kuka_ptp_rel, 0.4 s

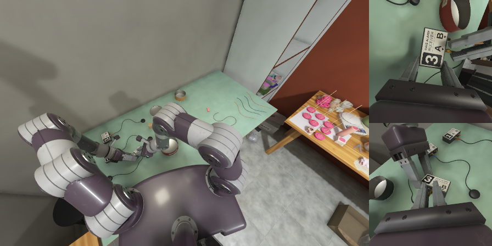R joints -41 27 56 87 142 41 9, 349 180 121, 22 72 -66, 95 -30 -1, 16. L joints 31 47 27 98 44 44 65, 343 233 83, -9 -62 -78, -65 -55 52, 54. Torso joints 878. Base. Camera 12 -16 844, 54 -15 -83, -26 -97 0

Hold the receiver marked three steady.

R: PTP_REL {A1 0.10, A2 3.20, A3 0.06, A4 -2.81, A5 0.28, A6 0.40, A7 -0.44}
L: PTP_REL {A1 10.04, A2 4.32, A3 7.30, A4 -0.65, A5 20.27, A6 -0.38, A7 -5.61}
L: GRIP(44.4)
